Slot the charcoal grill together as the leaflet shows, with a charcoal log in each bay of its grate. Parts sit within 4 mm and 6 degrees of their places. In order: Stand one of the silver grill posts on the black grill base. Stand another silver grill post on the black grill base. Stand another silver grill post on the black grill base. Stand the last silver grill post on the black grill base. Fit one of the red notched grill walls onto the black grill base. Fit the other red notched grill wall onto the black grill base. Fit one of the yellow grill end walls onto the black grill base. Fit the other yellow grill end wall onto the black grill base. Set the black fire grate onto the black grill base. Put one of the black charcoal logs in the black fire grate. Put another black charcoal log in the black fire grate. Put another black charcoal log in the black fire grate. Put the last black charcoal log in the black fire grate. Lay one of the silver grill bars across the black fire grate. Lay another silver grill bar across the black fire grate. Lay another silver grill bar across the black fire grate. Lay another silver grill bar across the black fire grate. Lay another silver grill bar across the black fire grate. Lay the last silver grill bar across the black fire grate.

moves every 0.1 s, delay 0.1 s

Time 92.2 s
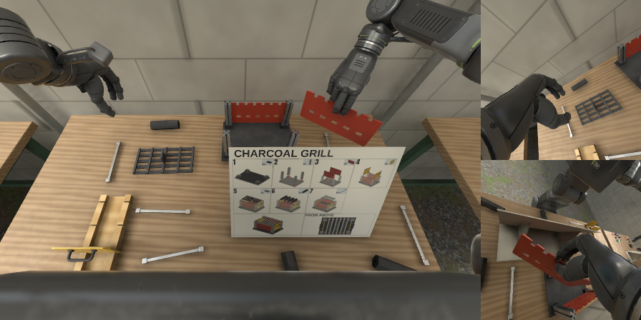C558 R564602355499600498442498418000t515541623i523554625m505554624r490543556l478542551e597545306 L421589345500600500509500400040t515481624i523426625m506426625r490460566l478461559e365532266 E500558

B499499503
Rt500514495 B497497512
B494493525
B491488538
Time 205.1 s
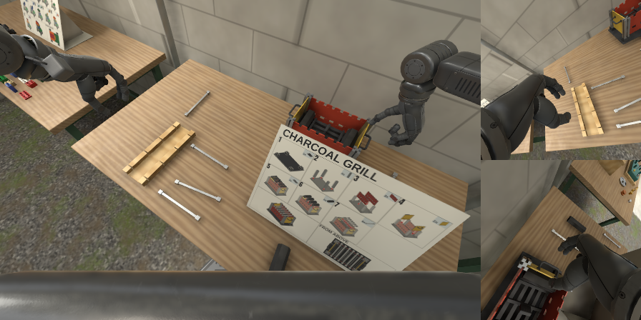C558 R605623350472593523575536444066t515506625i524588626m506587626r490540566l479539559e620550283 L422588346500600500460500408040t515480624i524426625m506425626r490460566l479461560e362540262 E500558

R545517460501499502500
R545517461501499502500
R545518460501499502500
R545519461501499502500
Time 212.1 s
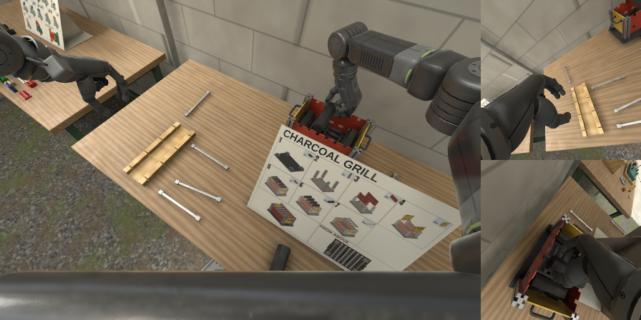C558 R574628381476595518577530444029t515523624i524566625m506567626r490542556l478542551e586556312 L422589346500600500460500408040t515480624i524426625m506425626r490460566l479461560e363541262 E500558

R500500499
hold
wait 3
R502499497
hold
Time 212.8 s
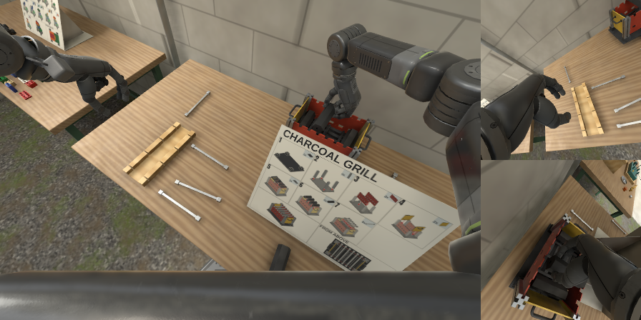C558 R574629381476595519577530444029t515523624i524566625m506567626r490542556l478542551e585557312 L422589346500600500460500408040t515480624i524426625m506425626r490460566l479461560e363541262 E500558

hold
R501498499
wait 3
R500500499500500499500
R500504499
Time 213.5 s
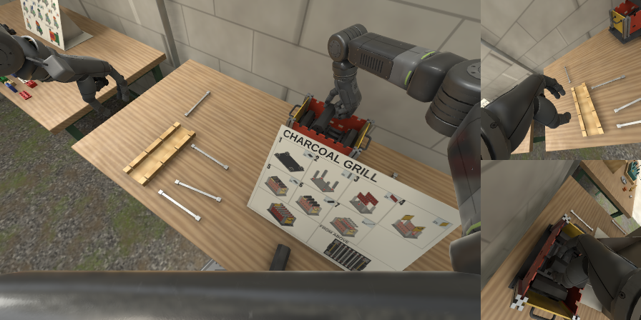C558 R574629380476595519577530444029t515523624i524566625m506567626r490542556l478542551e586556312 L422589346500600500460500408040t515480624i524426625m506425626r490460566l479461560e363541262 E500558

R499509500501501498500
R498517501
R497523501501500499500
R498525501e488512503
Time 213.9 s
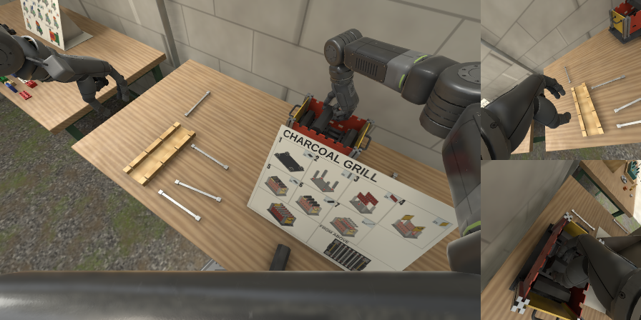C558 R573632381478596520578529444029t515523624i524566625m506567626r490542556l478542551e584559313 L422589346500600500460500408040t515480624i524426625m506425626r490460566l479461560e363541262 E500558

R498522501
R499515500
R500510499
hold
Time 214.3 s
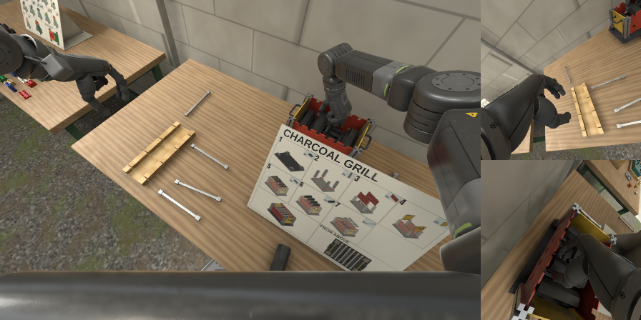C558 R573641382479596520578529444029t515523624i524566625m506567626r490542556l478542551e580563314 L422588346500600500460500408040t515480624i524426625m506425626r490460566l479461560e363540262 E500558

R501501499
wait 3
R501499499t501509498i499496499m500495498
Rt500501500i500499500m500499500
Rt500499500i500501500m500501500
Rt500499500i500502500m500502500
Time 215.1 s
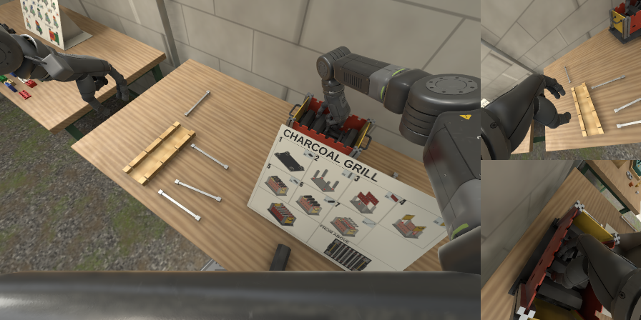C558 R573643382479596520578529444031t515521625i524567626m506567626r490542556l478542551e579564314 L422588346500600500460500408040t515480624i524426625m506425626r490460566l479461560e363540262 E500558

Rt500499500i500503500m500502500
Rt500498500m500502500
hold
Rt500500499
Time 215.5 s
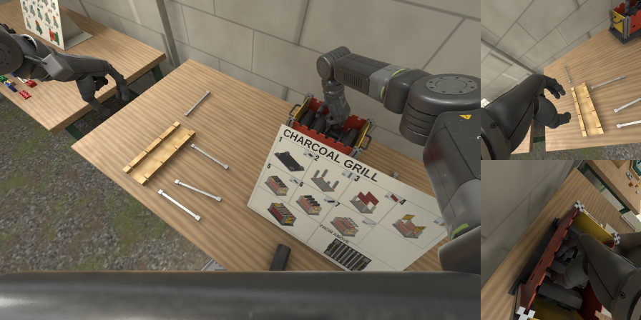C558 R573643382479596520578529444035t515519625i524570626m506570626r490542556l478542551e579564314 L422588346500600500460500408040t515480624i524426625m506425626r490460566l479461560e363540262 E500558

Rt500502500i500502500m500502500r500499502l500499501
Rm500502499r500499504l500499504
R501496498t500502500i500501500l500499503
R502492498r500499506l501499505
R504486497l500500503
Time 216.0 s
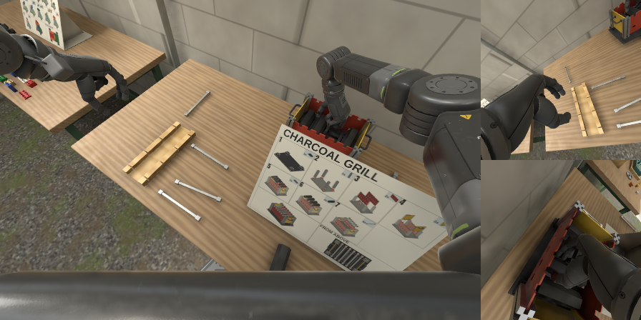C558 R573642382479596520578529444036t515521624i524572626m506572625r490541559l478541554e579564314 L422588346500600500460500408040t515480624i524426625m506425626r490460566l479461560e363540262 E500558

R505481495r500499505l500500503
R505479494r500500502l500500502
R505480494r500500502
R504485496
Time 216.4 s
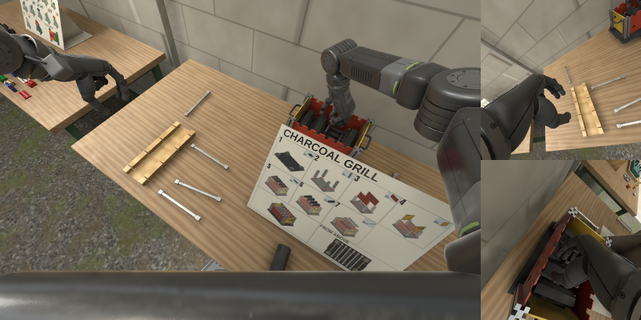C558 R574636380479596520578529444035t515522624i524572626m506572625r490540565l478540558e584560313 L422588346500600500460500408040t515480624i524426625m506425626r490460566l479461560e363540262 E500558

R502491497l501500501
R501495499
Rl500499501
Rl500499501
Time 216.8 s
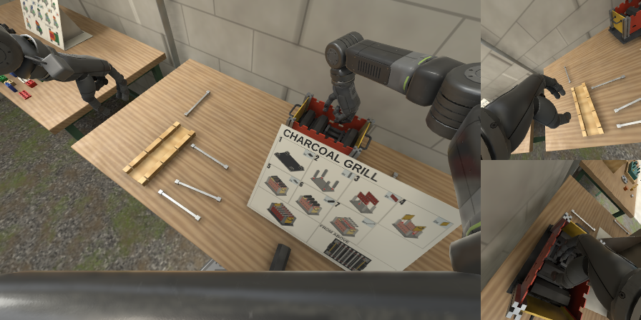C558 R575632379479596520578529444035t515522624i524572626m506572625r490540566l479540559e587557312 L422588346500600500460500408040t515480624i524426625m506425626r490460566l479461560e363540262 E500558

hold
hold
R501494499t500497500i500503500m500502500 L505500495501502500500t500505500i500495500m500496500
R501487498500499500500 L510503490501505499500t500511500i500490500m500490500
R501478497500497500500 L519508481502509499500t500513500i500487500m500488500
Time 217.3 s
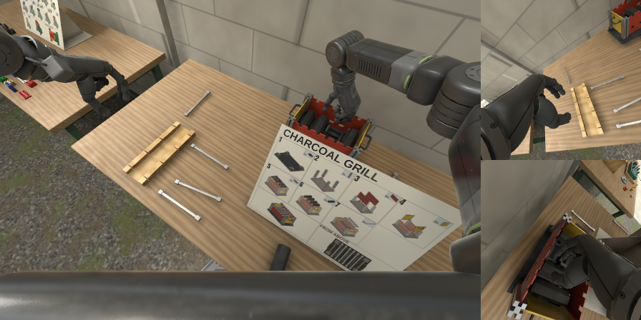C558 R575631380478596520578529444037t515521624i524573626m506573625r490540566l478539560e587557312 L423589345500600500459501409044t515483625i524423625m506423626r490460566l479461560e363541262 E500558

R501472496500494499500e508483498 L528512473503513498500
R500472495499489499500e509482496 L535516466505516498500
R500476492498485498500e510484495 L539518463505519497500
R500481491498482498500e512486493 L541519462504520496500
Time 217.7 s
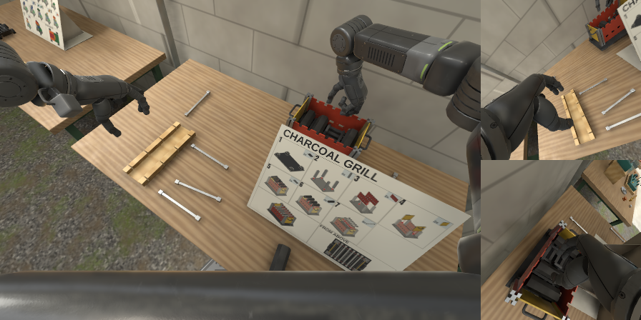C558 R575621378478596517584528453040t515519624i524575626m506574625r490540566l478539560e590551311 L434594335503600505443506418066t515494625i524412625m506413626r490460566l479461560e362543259 E500558

R500484491499481498500e513487492 L542520462504520496500
R500486491499480498500e513488493 L542521461504520496500
R500486490499479497500 L541522461504520495500
R500485490499479497500 L541523462503520495500
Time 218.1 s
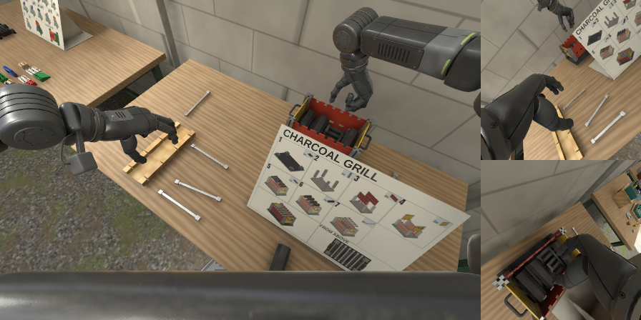C558 R574615375477597509594524476040t515519624i524575626m506574625r490540566l478539560e595546308 L450602320510599509423513438067t515494625i524412625m506413626r490460566l479461560e361545259 E500558

R499485489499479497500 L540524462503520495500
R499486489499479497500 L540524463502520494500
R499487489500480497500 L540524463502520494500
R499486489500480497500 L539524464502520494500
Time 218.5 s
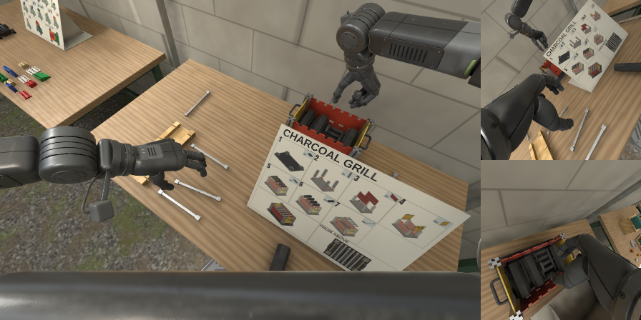C558 R574610371480598502598520504040t515519624i524575626m506574625r490540566l478539560e600542304 L466612306520598508410521461067t515494625i524412625m506413626r490460566l479461560e363549266 E500558

R499486489500479497500 L540524463502520494500e519519537
R499487488500479498500 L539524464501520494500e524523538
R499488488500480498500 L539525464501520494500
R498487488501480497500 L539526464501520494500
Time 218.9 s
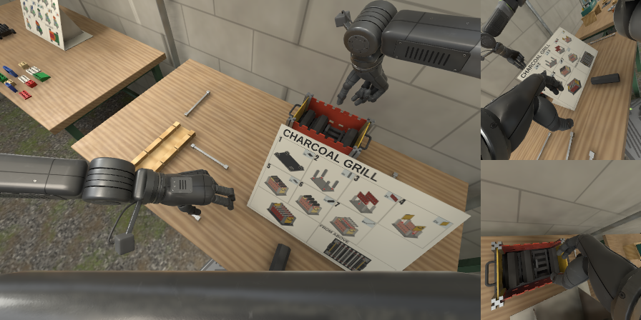C558 R574605366484599497594516531040t515519624i524575626m506574625r490540566l478539560e606539299 L482622291529596504405529488067t515494625i524412625m506413626r490460566l479461560e370556280 E500558

R498487487501479497500e513492486 L539527464500520494500
R498487487501479497500e514491484 L538528465499520494500
R499487487501480498500 L538528466499520494500
R498487487501480498500 L537529467499520494500
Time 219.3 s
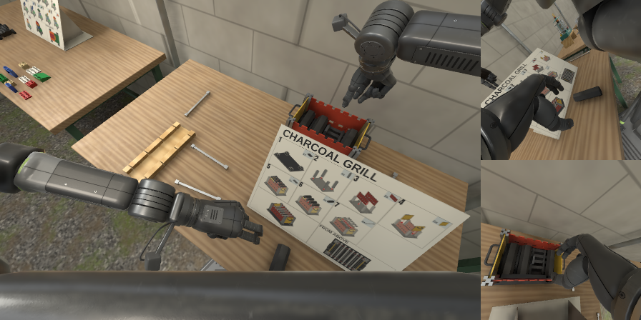C558 R573600362490599494581512557040t515519624i524575626m506574625r490540566l478539560e611536294 L498633277536593494408537514067t515494625i524412625m506413626r490460566l479461560e384569295 E500558

R498487487502479498500 L535528468499519495500
R498487487502479498500 L530528473499516496500
R498488486502480498500 L523526478499512497500
R498488486502480498500 L514522486499507498500
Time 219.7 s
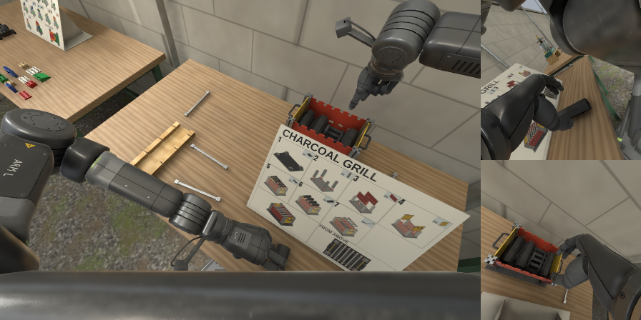C558 R573596357494600494563508578040t515519624i524575626m506574625r490540566l478539560e616535287 L511645265539590484416543535067t515494625i524412625m506413626r490460566l479461560e405576307 E500558

R497489485502479498500 L506517492499504498500
R496489485503479498500e514500477 L501510497
R497489485503480499500 L499505499
R497490485502480499500
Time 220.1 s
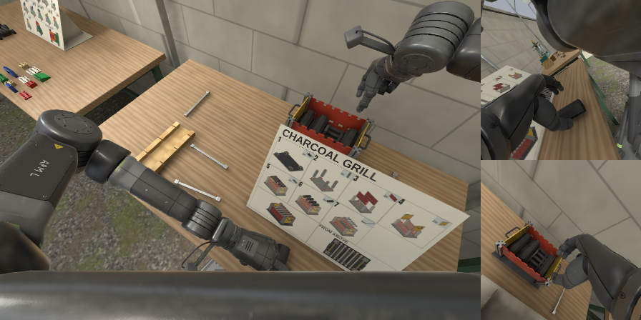C558 R572592351498600497538504592040t515519624i524575626m506574625r490540566l478539560e622536278 L514651262540589480419545538067t515494625i524412625m506413626r490460566l479461560e414580310 E500558

R498491485502481499500
R498492488502484499500
R498494490502487500500
R498495494501492500500
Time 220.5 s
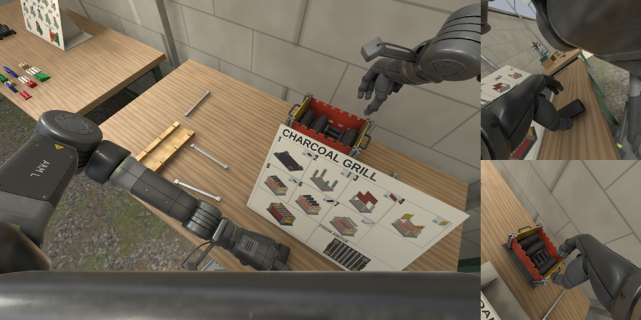C558 R572589347500600499515501599040t515519624i524575626m506574625r490540566l478539560e626537270 L514651263540589481419545538067t515494625i524412625m506413626r490460566l479461560e414580310 E500558

R498497496500496500500
hold
hold
R500499500500500500500
hold
